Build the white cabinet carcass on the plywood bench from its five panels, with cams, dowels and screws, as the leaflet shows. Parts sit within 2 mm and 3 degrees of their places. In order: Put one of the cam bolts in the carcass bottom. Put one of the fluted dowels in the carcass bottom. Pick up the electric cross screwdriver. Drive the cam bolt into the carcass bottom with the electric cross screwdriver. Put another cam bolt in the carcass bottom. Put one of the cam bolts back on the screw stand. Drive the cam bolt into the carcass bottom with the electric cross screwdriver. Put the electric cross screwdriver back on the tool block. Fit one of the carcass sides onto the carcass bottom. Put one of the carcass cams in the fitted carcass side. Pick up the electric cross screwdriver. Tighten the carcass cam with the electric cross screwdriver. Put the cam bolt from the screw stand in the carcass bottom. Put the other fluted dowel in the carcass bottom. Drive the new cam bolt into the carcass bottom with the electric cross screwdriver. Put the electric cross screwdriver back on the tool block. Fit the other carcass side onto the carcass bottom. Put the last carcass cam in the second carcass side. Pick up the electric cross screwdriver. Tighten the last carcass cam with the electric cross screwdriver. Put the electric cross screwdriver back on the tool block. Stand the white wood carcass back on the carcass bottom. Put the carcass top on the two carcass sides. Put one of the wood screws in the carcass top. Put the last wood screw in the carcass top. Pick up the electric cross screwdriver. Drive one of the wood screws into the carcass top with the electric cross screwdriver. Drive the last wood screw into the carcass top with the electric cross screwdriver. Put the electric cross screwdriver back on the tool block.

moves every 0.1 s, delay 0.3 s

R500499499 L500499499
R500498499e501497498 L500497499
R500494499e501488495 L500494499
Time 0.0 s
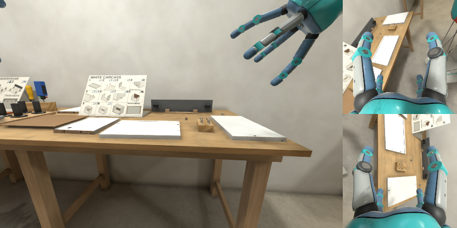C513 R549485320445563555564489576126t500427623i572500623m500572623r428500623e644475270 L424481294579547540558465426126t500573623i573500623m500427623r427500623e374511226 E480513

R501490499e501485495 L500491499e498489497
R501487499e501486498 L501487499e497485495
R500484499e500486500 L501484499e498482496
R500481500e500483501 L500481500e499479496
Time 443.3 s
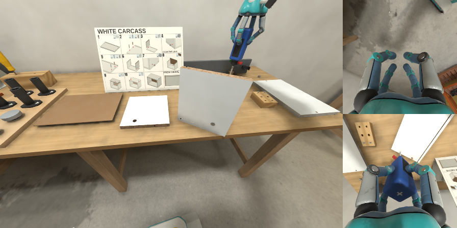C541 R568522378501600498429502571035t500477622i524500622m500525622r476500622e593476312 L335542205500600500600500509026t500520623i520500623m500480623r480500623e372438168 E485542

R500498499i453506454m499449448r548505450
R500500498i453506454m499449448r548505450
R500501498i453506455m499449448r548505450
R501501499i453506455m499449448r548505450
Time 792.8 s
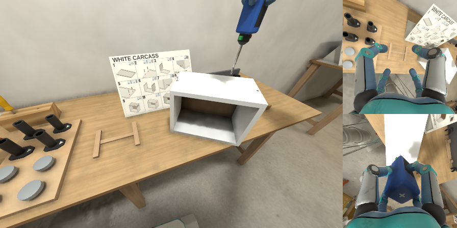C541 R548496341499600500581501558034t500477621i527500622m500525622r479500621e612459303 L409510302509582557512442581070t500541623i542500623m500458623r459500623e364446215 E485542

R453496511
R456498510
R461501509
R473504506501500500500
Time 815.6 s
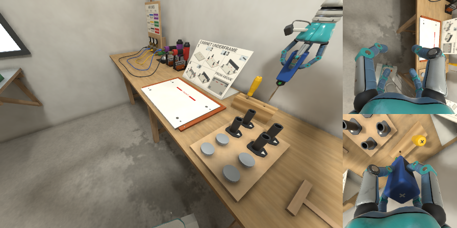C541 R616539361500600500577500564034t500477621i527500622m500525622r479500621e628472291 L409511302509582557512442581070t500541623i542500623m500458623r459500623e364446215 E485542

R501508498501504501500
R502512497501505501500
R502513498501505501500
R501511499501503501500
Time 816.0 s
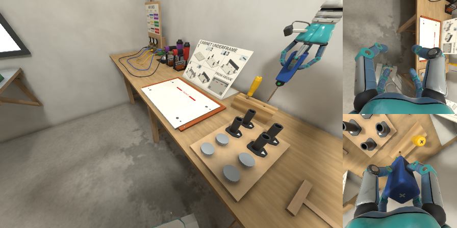C541 R616540361499600501578500562034t500477621i527500622m500525622r479500621e628472291 L409511302509582557512442581070t500541623i542500623m500458623r459500623e364446215 E485542

R500509498
R499507499
R500505499
R500502499
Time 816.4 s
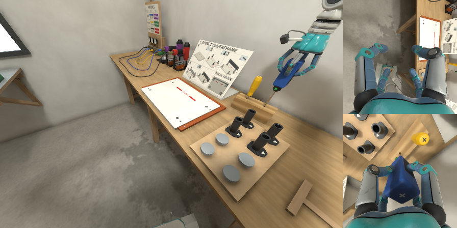C541 R617546361498600502582501558034t500477621i527500622m500525622r479500621e628475290 L409511302509582557512442581070t500541623i542500623m500458623r459500623e364446215 E485542

R500499499500501500500
hold
hold
R500503499
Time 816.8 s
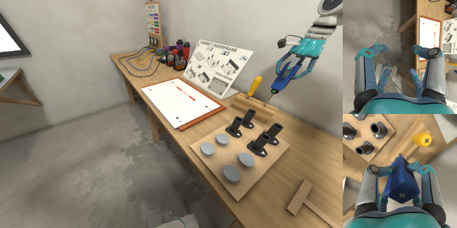C541 R617549361498600502582501558034t500477621i527500622m500525622r479500621e628476291 L409511302509582557512442581070t500541623i542500623m500458623r459500623e364446215 E485542

R501511499
R501517499
R500520499
R500517498
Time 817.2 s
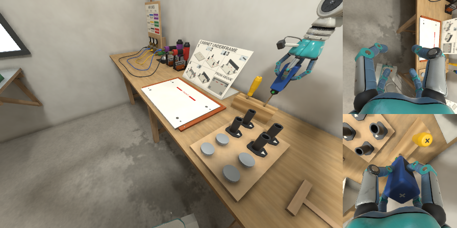C541 R617551361498600501582501557034t500477621i527500622m500525622r479500621e628477291 L409511302509582557512442581070t500541623i542500623m500458623r459500623e364446215 E485542

R500512498
R500506499
R500504499
R500501499
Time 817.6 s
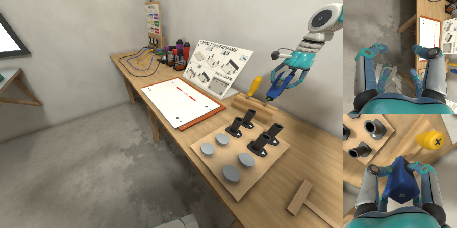C541 R617559361498600501582501557034t500477621i527500622m500525622r479500621e626482292 L409511302509582557512442581070t500541623i542500623m500458623r459500623e364446215 E485542

hold
hold
R500498499t500531480i457499469m500458468r539499468
Rt500512495i482500493m500482493r517500493
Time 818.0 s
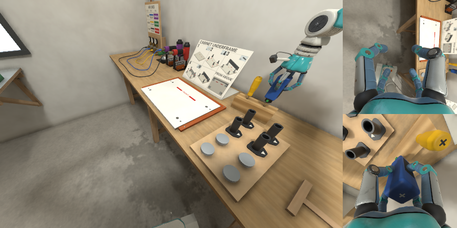C541 R617562361498600502582501557034t500477621i527500622m500525622r479500621e625483292 L409511302509582557512442581070t500541623i542500623m500458623r459500623e364446215 E485542

Rt500499500i500500501m500500501r500500501
Rt500498500i501500500m500501500r499500500
Rt500497499i502500499m500502499r498500499
Rt500497499i503500499m500503499r497500499
Rt500487501i512500500m500512500r484500501
Rt500486501i514500500m500514500r482500501
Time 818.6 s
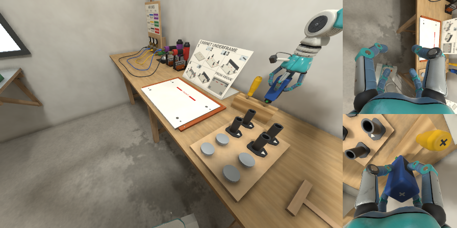C541 R617562361498600502582501557040t500474622i530500623m500528623r476500622e625484292 L409511302509582557512442581070t500541623i542500623m500458623r459500623e364446215 E485542

Ri509500501m500511501r486500501
Rt500495500
hold
Rt500499501
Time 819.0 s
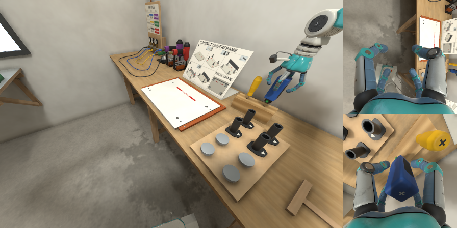C541 R617562361498600502582501557063t500462623i540500623m500538623r463500623e625483292 L409511302509582557512442581070t500541623i542500623m500458623r459500623e364446215 E485542

hold
hold
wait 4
R500490499
R500480499
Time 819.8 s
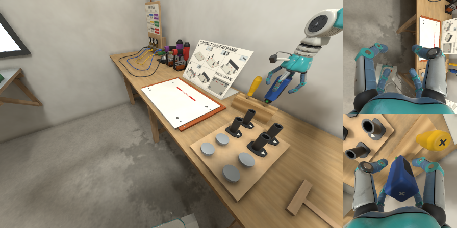C541 R617562361498600502582501557070t500459623i542500623m500542623r459500623e625483292 L409511302509582557512442581070t500541623i542500623m500458623r459500623e364446215 E485542

R500468500
R500460499e507476496
R499456497501500500500
R498459494503500499500
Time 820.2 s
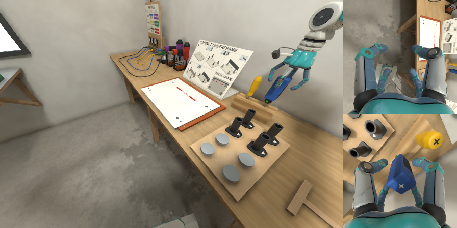C541 R617556361498600502582501557070t500459623i542500623m500542623r459500623e626481291 L409511302509582557512442581070t500541623i542500623m500458623r459500623e364446215 E485542

R494465485507500497500
R491472475512500496500
R489477467515500495500
R487479464516500494500
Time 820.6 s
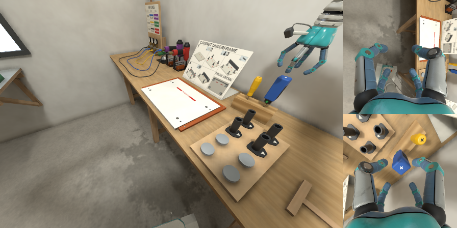C541 R616539359499600505582497557070t500459623i542500623m500542623r459500623e631471288 L409511302509582557512442581070t500541623i542500623m500458623r459500623e364446215 E485542

R486480464516499494500
R485480464516499494500
R485481464516500494500
R486482465516500495500
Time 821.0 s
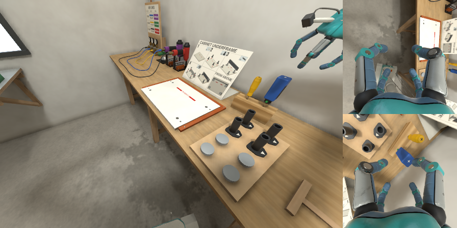C541 R612530346508596528581477554070t500459623i542500623m500542623r459500623e640458273 L409511302509582557512442581070t500541623i542500623m500458623r459500623e364446215 E485542

R489485472513499496500
R492489480509500497500
R496494490504500499500
R499498497501500500500
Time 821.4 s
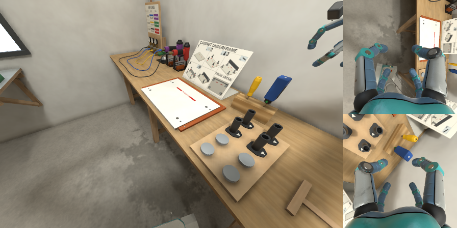C541 R606522332515585551578458546070t500459623i542500623m500542623r459500623e643445259 L409511302509582557512442581070t500541623i542500623m500458623r459500623e364446215 E485542

hold
hold
hold
hold
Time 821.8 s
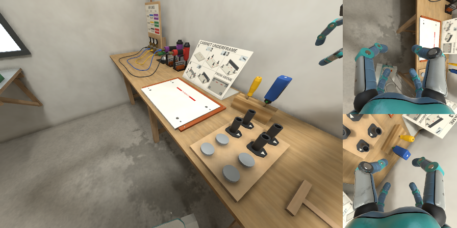C541 R605520328517581556577454544070t500459623i542500623m500542623r459500623e643441255 L409511302509582557512442581070t500541623i542500623m500458623r459500623e364446215 E485542

hold
hold
hold
hold
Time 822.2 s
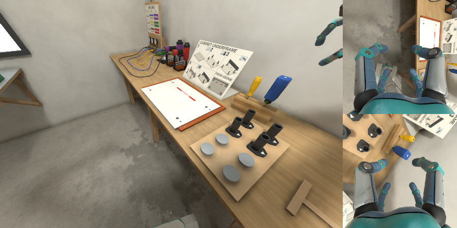C541 R605520328517581556577454544070t500459623i542500623m500542623r459500623e643441255 L409511302509582557512442581070t500541623i542500623m500458623r459500623e364446215 E485542

hold
hold
hold
hold
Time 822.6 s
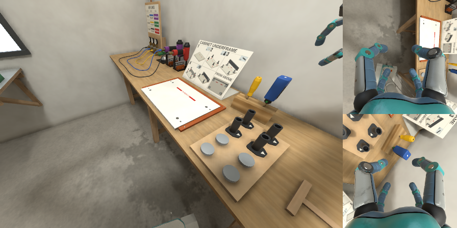C541 R605520328517581556577454544070t500459623i542500623m500542623r459500623e643441255 L409511302509582557512442581070t500541623i542500623m500458623r459500623e364446215 E485542

hold
hold
hold
hold
